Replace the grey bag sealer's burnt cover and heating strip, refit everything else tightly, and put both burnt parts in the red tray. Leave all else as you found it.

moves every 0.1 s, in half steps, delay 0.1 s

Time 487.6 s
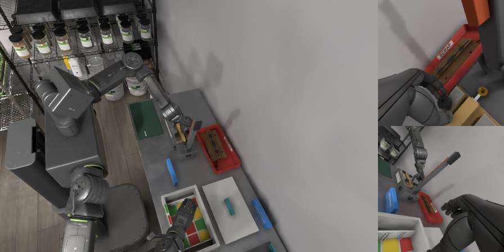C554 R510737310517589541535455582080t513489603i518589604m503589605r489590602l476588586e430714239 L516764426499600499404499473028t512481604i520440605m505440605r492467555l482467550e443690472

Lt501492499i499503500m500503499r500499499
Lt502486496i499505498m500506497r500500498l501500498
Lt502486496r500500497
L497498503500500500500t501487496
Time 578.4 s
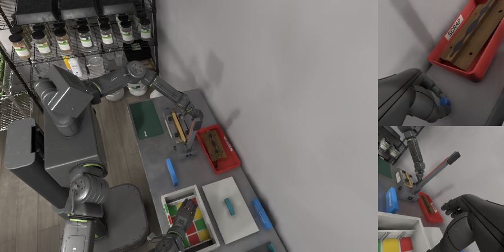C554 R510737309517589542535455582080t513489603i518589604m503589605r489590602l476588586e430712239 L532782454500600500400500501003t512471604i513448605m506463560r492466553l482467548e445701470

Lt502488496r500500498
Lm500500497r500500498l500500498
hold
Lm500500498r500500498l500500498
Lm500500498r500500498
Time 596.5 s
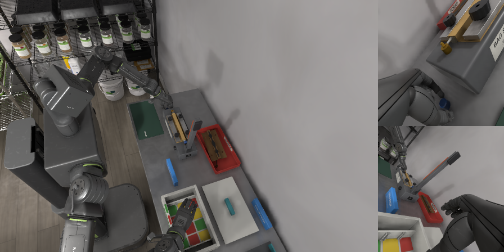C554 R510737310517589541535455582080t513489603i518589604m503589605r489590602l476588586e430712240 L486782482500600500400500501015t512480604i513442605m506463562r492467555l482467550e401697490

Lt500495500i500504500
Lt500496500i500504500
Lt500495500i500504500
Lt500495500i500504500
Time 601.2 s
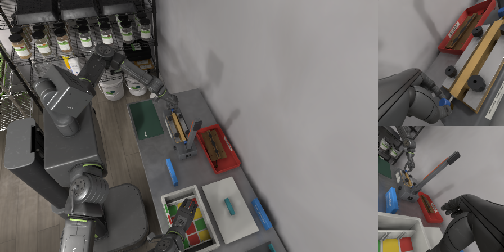C554 R510737310517589541535455582080t513489603i518589604m503589605r489590602l476588586e430712240 L494764465500600500400500501004t513472604i513450605m506462553r492464547l482465543e405693489

Lt500501500i501500500
Li500499500
L497490500t500502500i500498500e501490498
L499482502t500502500i499498500
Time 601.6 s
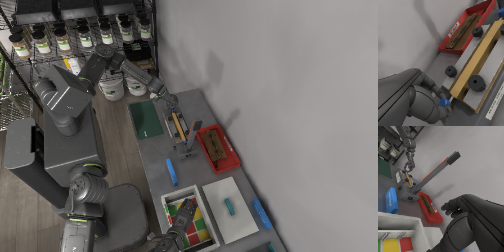C554 R510737310517589541535455582080t513489603i518589604m503589605r489590602l476588586e430712240 L495764465500600500400500501006t513474604i514448605m506462553r492464547l482465543e405693489

L499474502t500503500i500497500
L499474502m500501502r500500501l500500501
L497480500t500502500i500498500m500501504r500500503l500500502
Lm499500505r500501503l500501502
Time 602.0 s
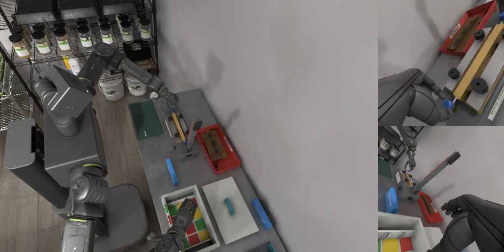C554 R510737310517589541535455582080t513489603i518589604m503589605r489590602l476588586e430712239 L494761465500600500400500501010t513476604i513445605m506462553r492464547l482465543e404691489

L498496499t500501500i499499500m499500505r500502505l501502504
Lt500497500i499502500m500501506r500502506l501502505
Lt500495500i500505500r500501505
hold
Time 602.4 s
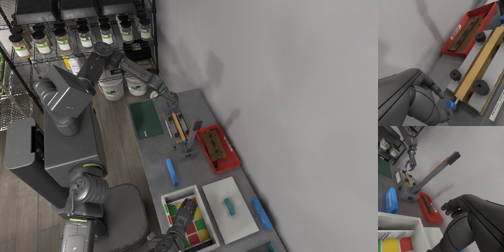C554 R510737310517589541535455582080t513489603i518589604m503589605r489590602l476588586e430712239 L495759465500600500400500501011t513477604i513444605m505463560r492466553l482467548e404691489

Lt500496500i501506500l500500501
Lt500496500i501505500
Lt500496500i501505500
Lt500496500i500505500
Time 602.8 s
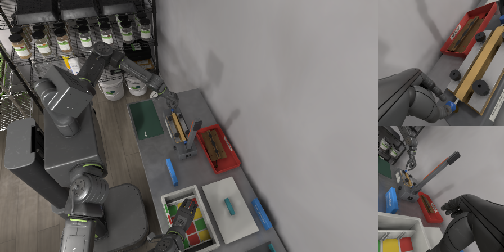C554 R510737310517589541535455582080t513489603i518589604m503589605r489590602l476588586e430712239 L495759465500600500400500501001t513471604i513451606m506464562r492466555l482467550e404691489

Lt500496500i500505500
Lt500496500i501505499
L497502500t500495500
L497506500t500496499i501505499
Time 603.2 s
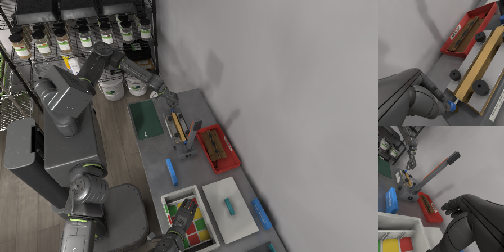C554 R510737310517589541535455582080t513489603i518589604m503589605r489590602l476588586e430712239 L495759465500600500400500501000t513467605i514456606m506464562r492466555l482467550e404691489

L499510502t500495498i500506498m500500498r500499498l500499499
L500512500m500500497r500500498l500500498
L500512500i501506498r500500497
L497514500m500500498l500500498
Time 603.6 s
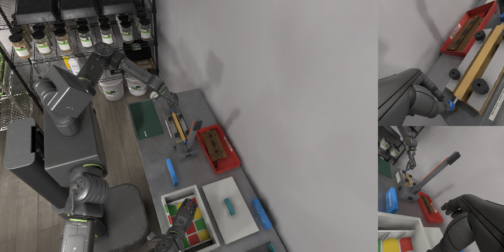C554 R510737310517589541535455582080t513489603i518589604m503589605r489590602l476588586e430712239 L495761465500600500400500501000t512466605i514457605m506464561r492466554l482467549e405691489

L496518502t501492497i501508497m500500498
L496522502r500499498l501499498
L496526502m500500498
L496528502m500499498l500499499
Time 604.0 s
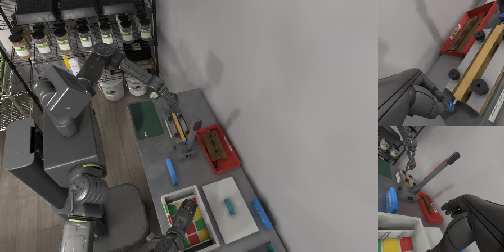C554 R510737309517589542535455582080t513489603i518589604m503589605r489590602l476588586e431712239 L495761465501600500400501502000t512466604i514458605m506464558r492466552l482467547e405692489

hold
hold
hold
L496524502
L496510502
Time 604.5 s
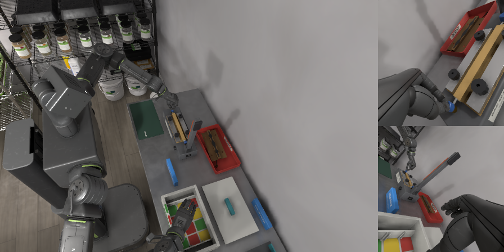C554 R510737309517589542534455582080t513489603i518589604m503589605r489590602l476588586e431712239 L495761465501600501400501501000t512467604i514458605m506463556r492465551l482466546e405692489

L495494503m500500501
L495490503t501497499i500502499m500501502r500500501l500500501
Lt501505500i499492500m500501504r500500502
Lt501511500i499486500m500500505r500500503l500500501
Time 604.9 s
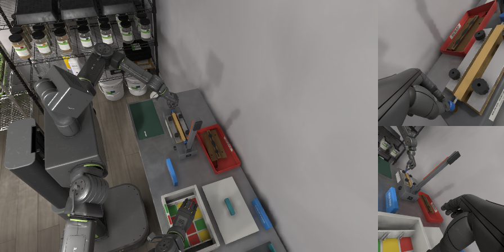C554 R510737310517589541535455582080t513489603i518589604m503589605r489590602l476588586e430712239 L495761465500600500400500501000t512467604i514457605m506463558r492465551l482466546e404692489

Lt500511500i498486500l501502503
L498498499i499491500
Lr500500502
Ll500500501
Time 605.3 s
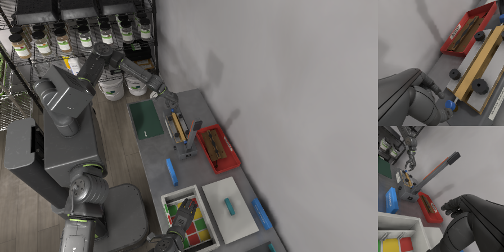C554 R510737309517589541535455582080t513489603i518589604m503589605r489590602l476588586e430712239 L494760465500600500400500501012t512478604i513444605m506463562r492465554l482468549e404691489

hold
L497510500r500501501
L497520500
L497526500
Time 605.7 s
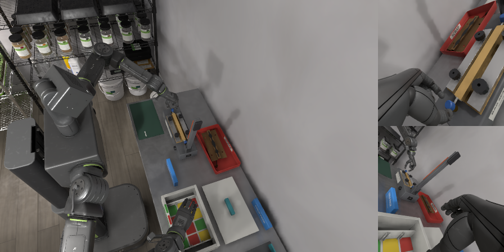C554 R510737310517589541535455582080t513489603i518589604m503589605r489590602l476588586e430712239 L494761465500600500400500501013t512478604i513443605m506463562r492466556l482468550e404692489

L498524499t500498500i500502500
L498516499t500496500i500504500
L498508499500498500500
L497502500t500496500i500504500
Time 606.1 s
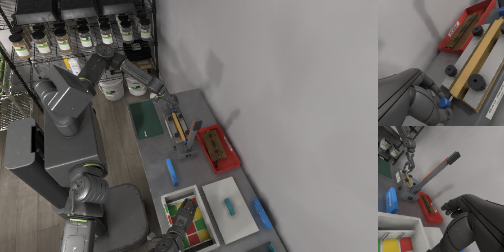C554 R510737310517589541535455582080t513489603i518589604m503589605r489590602l476588586e430712239 L495765465500600500400500501009t512476604i513446605m506463562r492466556l482468550e405693489

L497500500500500500500t500497500i500504500
Lt500497500i500504500
Lt500497500i500499500
Li501504498r500500499
Lt501491497i502511496m500500498r500500498l500499499
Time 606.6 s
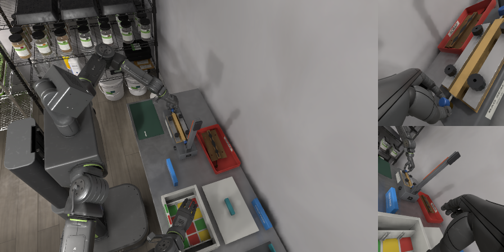C554 R510737310517589541535455582080t513489603i518589604m503589605r489590602l476588586e430712239 L494765465500600500400500501005t513473604i513448606m506463562r492466556l482468550e405693489

Lt502486495i503516494m500500497r500500497l501500498
Lt502486494i503516494l501500498
Lt501486495m500500497r500500498l501500498
Lr500500498l500500498
Lm500500497r500500498l500500498
L496498499t502486495r500500498l500500498
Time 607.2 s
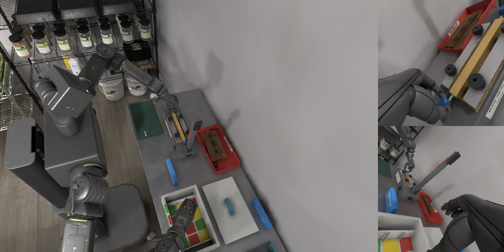C554 R510737310517589541535455582080t513489603i518589604m503589605r489590602l476588586e430712240 L494765465500600500400500501003t513472604i515449605m506463558r492466552l483467547e405693489

hold
Lm500500498r500500498l500500498
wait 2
Lm500500498r499499499l500499499
L497494497
L497492497
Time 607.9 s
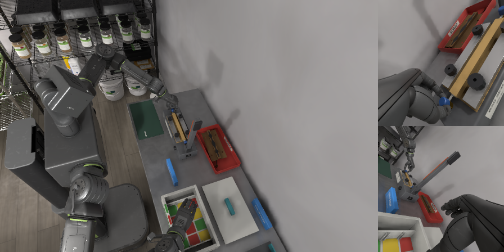C554 R510737310517589541535455582080t513489603i518589604m503589605r489590602l476588586e430712239 L494765465500600500400500501003t513471604i515449605m506463554r492466549l482467544e405693489

hold
Lt503486495m500499499r500499499l500499499
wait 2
Lt502488496i500514495
Lt501495499i500506499
Lt500501500i501500500
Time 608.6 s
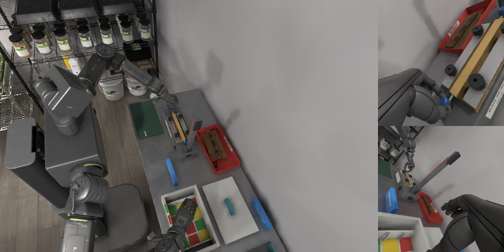C554 R510737310517589541535455582080t513489603i518589604m503589605r489590602l476588586e430712239 L494765465499600500400499501003t513471604i514449605m506462552r492465547l482465543e405693489

L497494500t500501500i501499500
L497496500498498499500t500502500i501499500
Lt500502500i500499500
Lt500503500i501498500
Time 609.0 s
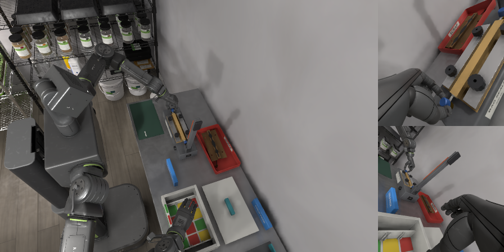C554 R510737310517589541535455582080t513489603i518589604m503589605r489590602l476588586e430712239 L494764465500600500400500501006t513473604i514446606m506462552r492465547l482465543e405693489

L498498499500500500500i501498499
Lt500502500i500499499m500500501r500500501l500500501
Lt500502500i499499500m500501504r500502502l500500502
Lt500502500i498499500m500502506r500501505l501502503
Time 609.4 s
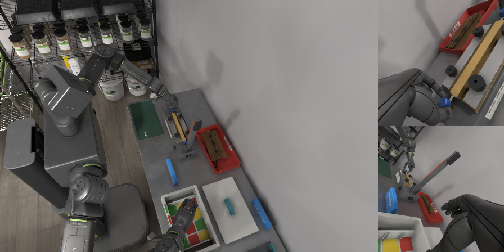C554 R510737310517589541535455582080t513489603i518589604m503589605r489590602l476588586e430712239 L494764465500600499400500500010t513476604i515445605m506462552r492465548l482465543e405693489

Lm500502506l500502504
L499500502i499499500m499500505r500500503l500501502
Lm499500504r500500502l500500501
Lm500500502r500500502l501500501
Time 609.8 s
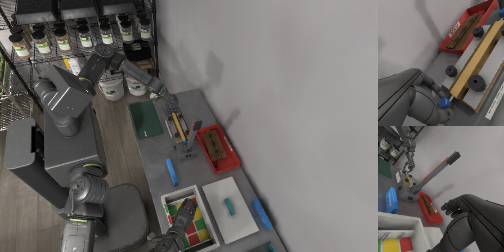C554 R510737310517589541535455582080t513489603i518589604m503589605r489590602l476588586e430712239 L494764465500600500400500500011t513478604i513444605m506464559r492466552l482467547e405693489

Lt500501500m500500502
Lr500500502l500500501
Ll500500501
Ll500500501
Ll500500501
Ll500500502
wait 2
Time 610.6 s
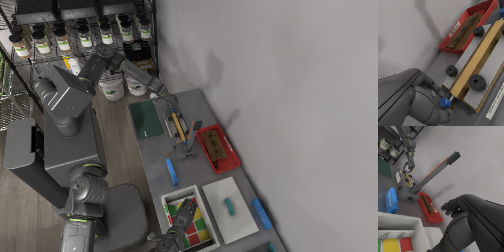C554 R510737310517589541535455582080t513489603i518589604m503589605r489590602l476588586e430712239 L494764465500600500400500500012t513478604i513443605m505464562r492466555l482467550e405693489

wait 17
L497494500t500502500i499498500
L498470499500502500500t500507500i499493500e494484500
L495442496500504500500t500513500i500488500e486476501
L481420482500510500500t500516500i500484500e472472502
L463412466500518500500t500518500i500483500e455476504
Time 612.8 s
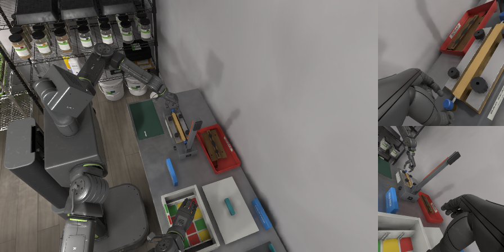C554 R510737310517589541535455582080t513489603i518589604m503589605r489590602l476588586e430712240 L494760465500600500400500501022t513485604i513436605m505464562r492466555l482467550e404691489

L445416448500522500500t500518500i500482499
L434422436500526500500t500515499i500486498
L429430429500524500500
L430436431500524500500
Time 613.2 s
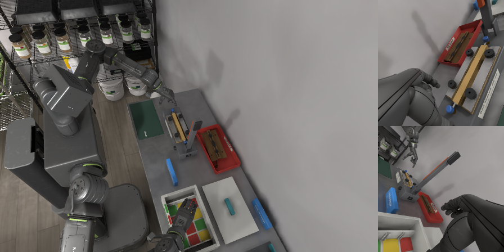C554 R510737310517589542535455582080t513489603i518589604m503589605r489590602l476588586e430712240 L487746458500600500401500512055t512507604i513414605m505464562r492466555l482467550e396688490

L437444439499520502500
L449454449499518502500
L466472469
L483486483
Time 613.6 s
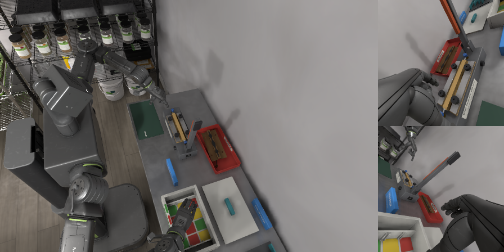C554 R510737310517589542535455582080t513489603i518589604m503589605r489590602l476588586e430712240 L477736448500600500403500524060t512510603i513411604m505464562r492466555l482467550e388688490

hold
hold
hold
hold
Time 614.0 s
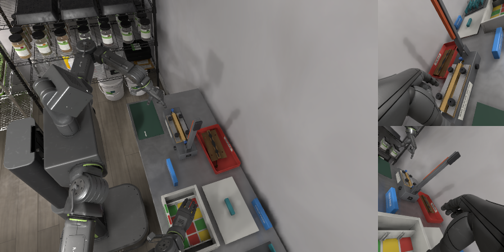C554 R510737310517589541535455582080t513489603i518589604m503589605r489590602l476588586e430712239 L475735445500600500404500527060t512510603i513411604m505464562r492466555l482467550e387688490

hold
hold
hold
hold
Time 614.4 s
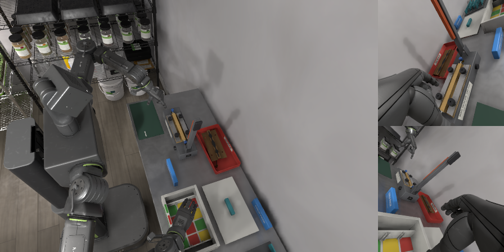C554 R510737310517589541535455582080t513489603i518589604m503589605r489590602l476588586e430712240 L475735445500600500404500527060t512510603i513411604m505464562r492466555l482467550e387688490

hold
hold
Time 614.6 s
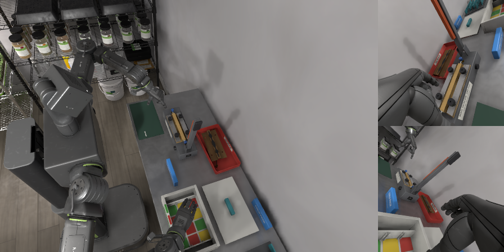C554 R510737310517589541535455582080t513489603i518589604m503589605r489590602l476588586e430712240 L475735445500600500404500527060t512510603i513411604m505464562r492466555l482467550e387688490

hold
hold
hold
hold
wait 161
done
